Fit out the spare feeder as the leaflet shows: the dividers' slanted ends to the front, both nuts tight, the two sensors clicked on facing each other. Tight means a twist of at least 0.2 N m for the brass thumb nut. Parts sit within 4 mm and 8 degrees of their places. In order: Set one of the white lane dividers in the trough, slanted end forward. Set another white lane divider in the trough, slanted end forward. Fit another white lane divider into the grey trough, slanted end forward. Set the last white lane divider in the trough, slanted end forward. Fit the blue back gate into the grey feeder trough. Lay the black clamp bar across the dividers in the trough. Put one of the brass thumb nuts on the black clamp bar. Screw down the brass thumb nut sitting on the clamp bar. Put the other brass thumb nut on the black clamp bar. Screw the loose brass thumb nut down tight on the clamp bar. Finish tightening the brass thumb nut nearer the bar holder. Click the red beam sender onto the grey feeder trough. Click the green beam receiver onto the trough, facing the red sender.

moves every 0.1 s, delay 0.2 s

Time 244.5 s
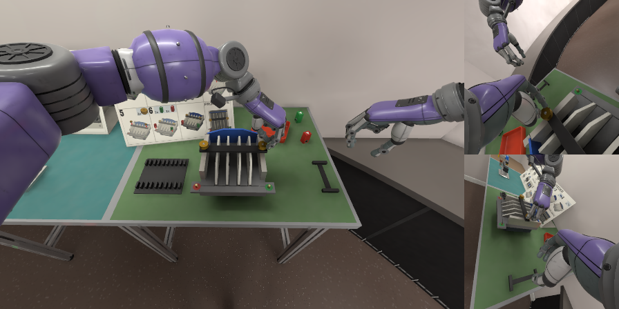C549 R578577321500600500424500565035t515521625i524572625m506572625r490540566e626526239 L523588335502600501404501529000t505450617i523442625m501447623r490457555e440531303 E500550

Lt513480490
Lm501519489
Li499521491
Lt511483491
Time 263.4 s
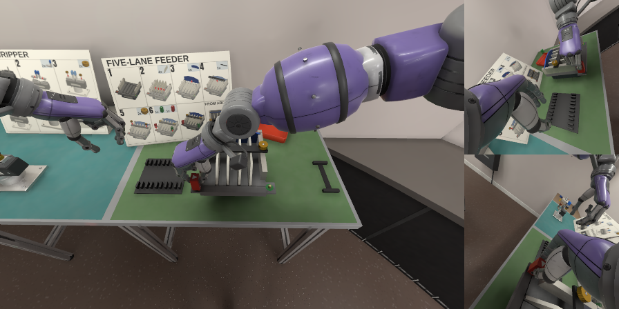C549 R477596311498600501400498501006t516532624i516561625m507545563r490543555e569519301 L426576323500600500423500436036t515479624i524428626m506428625r490460566e376527242 E500550

R501511500
Rt501522492
hold
hold
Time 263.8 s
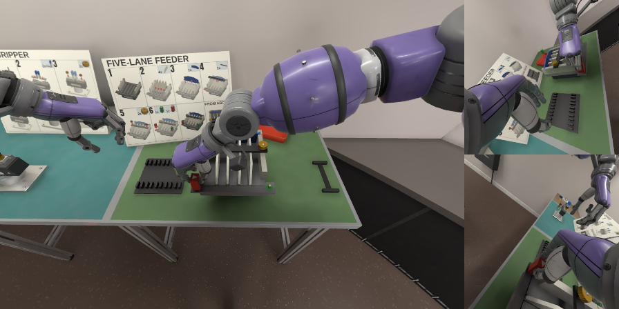C549 R477596311497600502400497501006t517532624i516560625m507545563r490543555e569519301 L426576323500600500423500436036t515479624i524428626m506428625r490460566e376527243 E500550

R501506500
R500502500e499498500
R500499500e498497500
R500497500e501496499
R500497500
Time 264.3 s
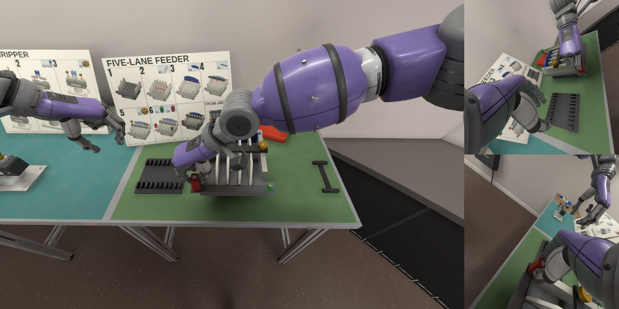C549 R477596311498600501400498501006t516531624i516560625m507545563r490543555e569519301 L426576323500600500423500436036t515479624i524428626m506428625r490460566e376527242 E500550

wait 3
Rt501511497i502489497
Rt500501500i500500501
Rt500499500i500501500
R500498500t500499500i500501500
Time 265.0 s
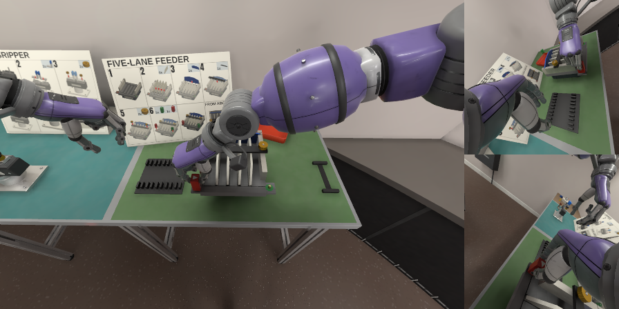C549 R477596311498600501400498501006t516531624i516561625m507545563r490543555e569519301 L426577323500600500423500436036t515479624i524428626m506428625r490460566e376527243 E500550

Rt500498499i500502499
Rt500498499i500502499
Rt499493500i499507500m500499504r500498504
Rr500497506
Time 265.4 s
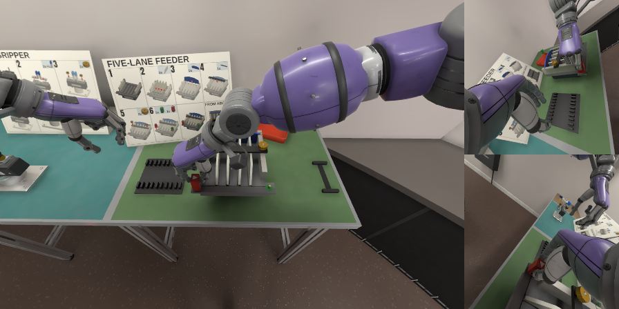C549 R477596311498600501400498501010t516529624i516563626m507545563r490543555e569518301 L426577323500600500423500436036t515479624i524428626m506428625r490460566e376527243 E500550

Rt499496501m500500507r500498508
Ri500502500m500500506
Ri500501500m500500503r500500504
Rm500500502r500500503
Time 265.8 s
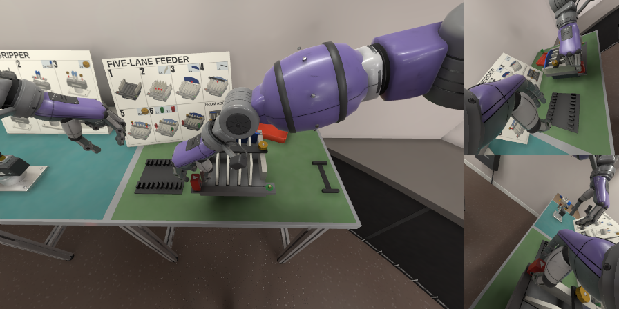C549 R477596311498600501400498501019t515523624i515570625m507544567r490541561e569518301 L426577323500600500423500436036t515479624i524428626m506428625r490460566e376527243 E500550

Rm500500502
hold
R500494500m500500502
R500484500m499500502
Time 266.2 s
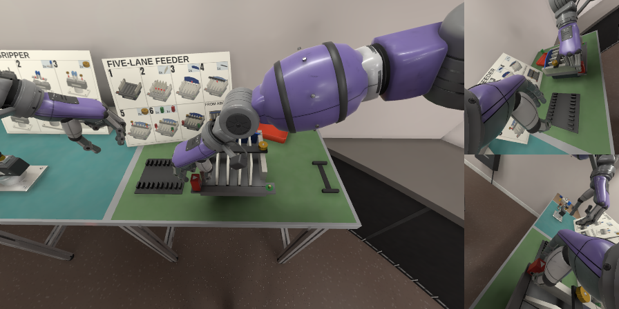C549 R477596311498600501400498501019t515523625i515571625m507544572r490541566e569518301 L426577323500600500423500436036t515479624i524428626m506428625r490460566e376527243 E500550

R509477500500502500500
R523477502499505500500
R537480504499508500500e536483483
R549486505500510500500
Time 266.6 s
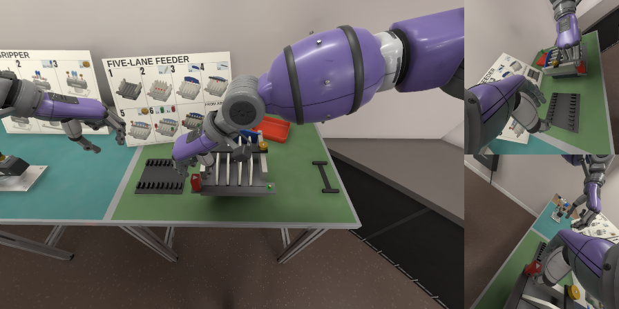C549 R478590311498600501400498502019t515523625i515571625m506544574r490541566e572515300 L426577323500600500423500436036t515479624i524428626m506428625r490460566e376527243 E500550

R554491506500511499500
R556493506499511499500
R557494506499511499500e546503465
R557494506499511499500e540501463
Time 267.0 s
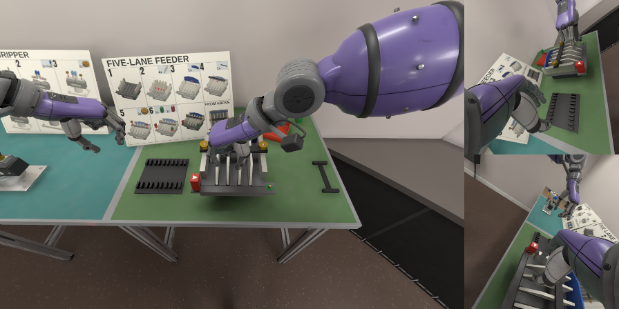C549 R498583313498600501401498516019t515523625i515571625m506544574r490541566e590510290 L426577323500600500423500436036t515479624i524428626m506428625r490460566e376527242 E500550

R556495506500511499500
R556496506500511499500
R557496507499511499500
R556496507499511499500e525511460
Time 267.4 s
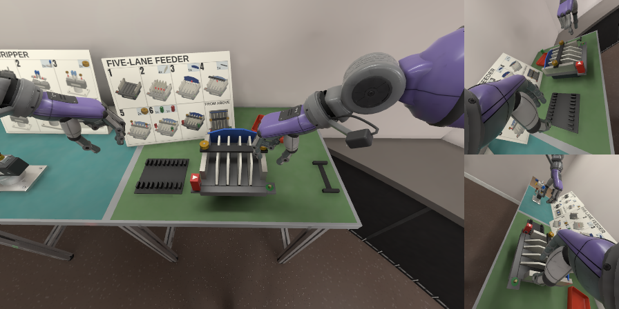C549 R522580316498600501405498532019t515523625i515571625m506544574r490541566e608512274 L426577323500600500423500436036t515479624i524428626m506428625r490460566e376527242 E500550

R556497507500511499500e520511462
R557497506499511499500
R556497506499510499500
R557497507500511499500
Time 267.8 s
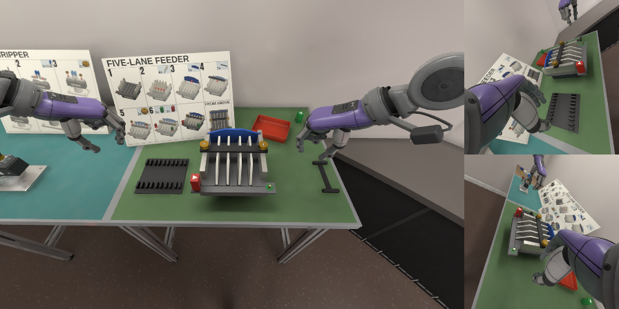C549 R547578318499600501412498548019t515523625i515571625m506544574r490541566e621518256 L426577323500600500423500436036t515479624i524428626m506428625r490460566e376527242 E500550

R551497506500510499500
R541498504499508499500
R527499503499505499500
R512500502
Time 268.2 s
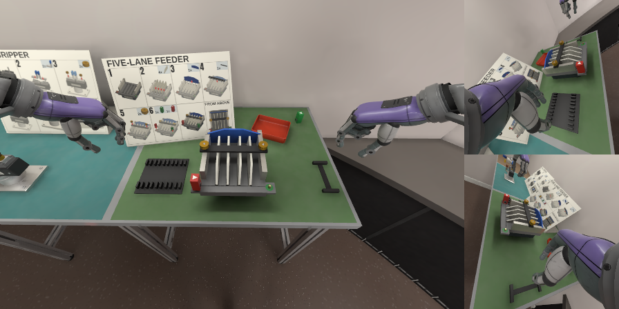C549 R573577321499600501422499562019t515523625i515571625m506544574r490541566e625525242 L426577323500600500423500436036t515479624i524428626m506428625r490460566e376527243 E500550

R502500501
hold
hold
B504500500
B516500500
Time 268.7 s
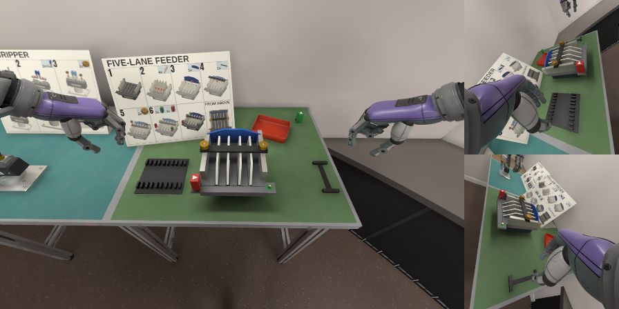C549 R578577322500600500424500565019t515523625i515571625m506544574r490541566e626526240 L426577323500600500423500436036t515479624i524428626m506428625r490460566e376527242 E500550

B532500500
B546500500
B552501500
B551501500
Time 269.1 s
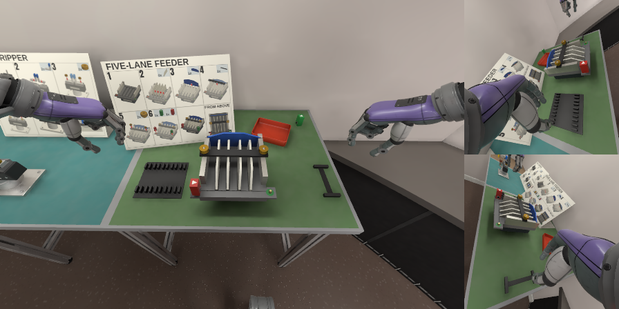C549 R578577322500600501424500565019t515523625i515571625m506544574r490541566e626526242 L426576324500600501423500436036t515479624i524428626m506428625r490460566e376528244 E500550

B544500500
R500499498 B530500500
B512500499
hold
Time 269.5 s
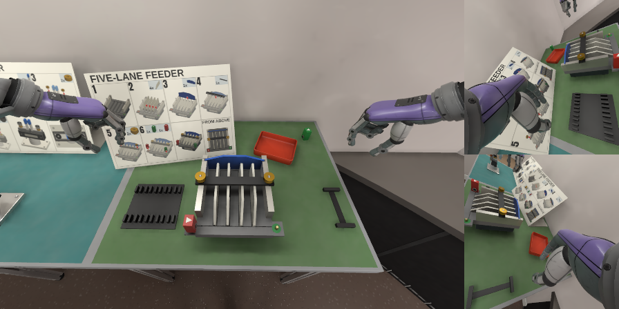C549 R578577322500600500424500565019t515523625i515571625m506544574r490541566e626526239 L426577323500600500423500436036t515479624i524428626m506428625r490460566e376527242 E500550

hold
hold
hold
hold
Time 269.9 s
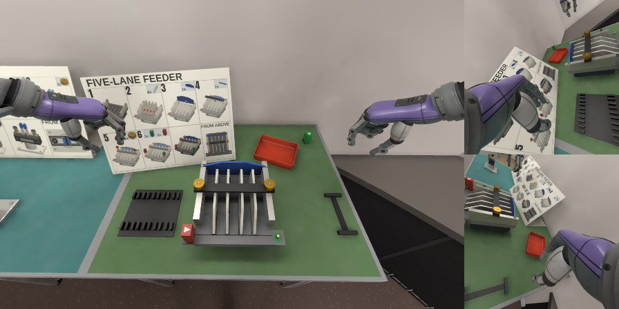C549 R578577322500600500424500565019t515523625i515571625m506544574r490541566e626526241 L426577324500600500423500436036t515479624i524428626m506428625r490460566e376527243 E500550

hold
hold
R499506510500513500500
R498512521500526500500
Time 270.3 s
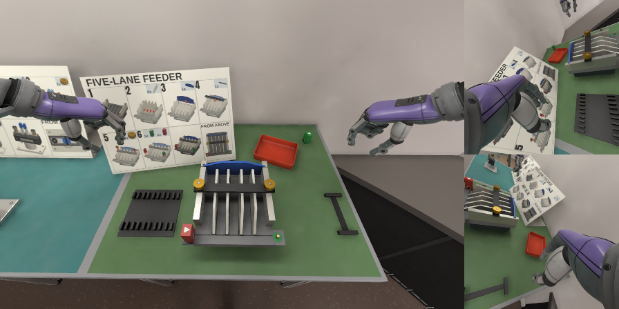C549 R578577322500600500424500565019t515523625i515571625m506544574r490541566e626526240 L426577323500600500423500436036t515479624i524428626m506428625r490460566e376527242 E500550

R496515527500533500500
R496517530500538500500
R496518530501539500500
R496517530501539500500e486490538
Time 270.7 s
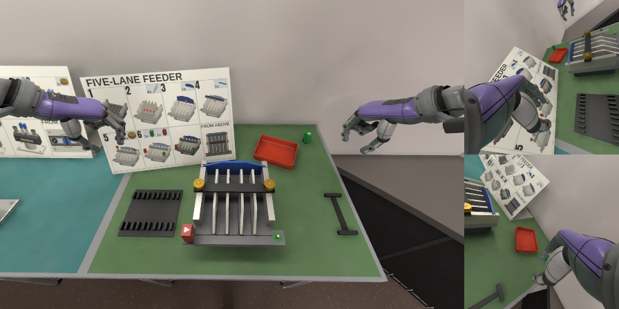C549 R578580328500600499443501582019t515523625i515571625m506544574r490541566e625525244 L426577323500600500423500436036t515479624i524428626m506428625r490460566e376527242 E500550

R496517532501540499500
R496517533501540499500
R496518531501540500500
R497518532501541499500e465502550
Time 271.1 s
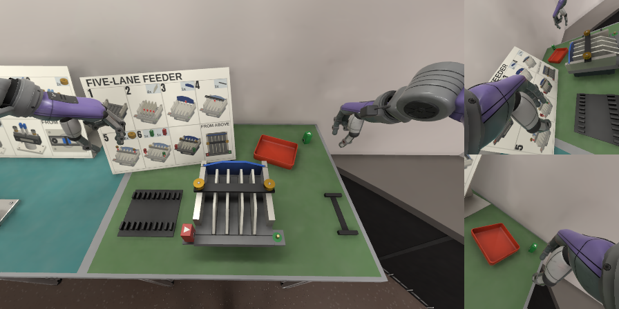C549 R576589343500600499505501600019t515523625i515571625m506544574r490541566e619521260 L426577323500600500423500436036t515479624i524428626m506428625r490460566e376527243 E500550

R497518532501540499500e459502549
R496517531501539499500
R496517532500540499500
R496519531500540499500
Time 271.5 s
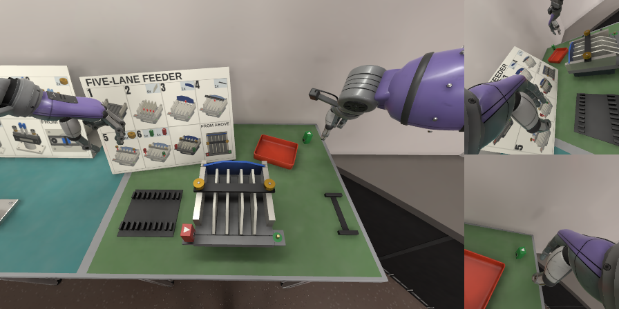C549 R575595354499600499554501584019t515523625i515571625m506544574r490541566e605521280 L426576323499600500423500436036t515479624i524428626m506428625r490460566e376527242 E500550

R496516528500536499500
R496513523500530499500
R497508514501519499500
hold
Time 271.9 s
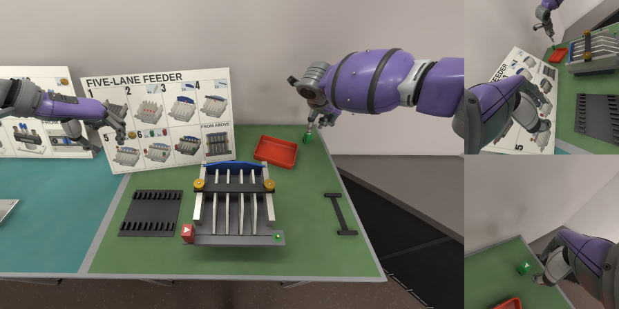C549 R573603368500600500591501541019t515523625i515571625m506544574r490541566e582530297 L426577323500600500423500436036t515479624i524428626m506428625r490460566e376527242 E500550

hold
R500501499500500500500
R500501500
hold
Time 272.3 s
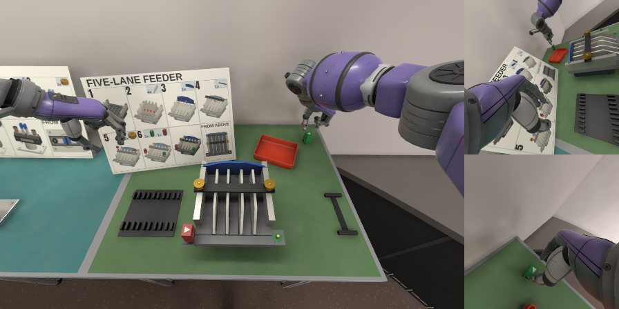C549 R572606373500600500598500519019t515523625i515571625m506544574r490541566e573535301 L426577323500600500423500436036t515479624i524428626m506428625r490460566e376527243 E500550

hold
R500507500500501500500
R500516500500503500500
R500520501500503500500
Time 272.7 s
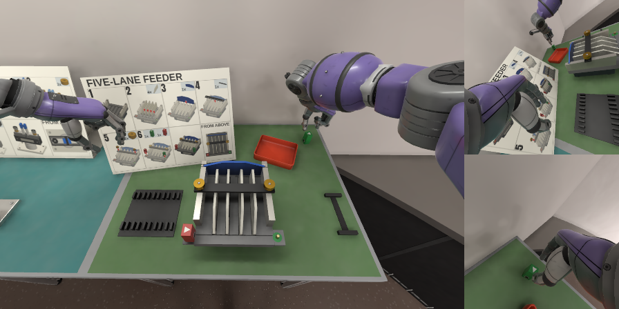C549 R572606373500600500598500519019t515523625i515571625m506544574r490541566e573535300 L426577323500600500423500436036t515479624i524428626m506428625r490460566e376527243 E500550

R500519501e491509502
R500515500
R500510500
R500505500
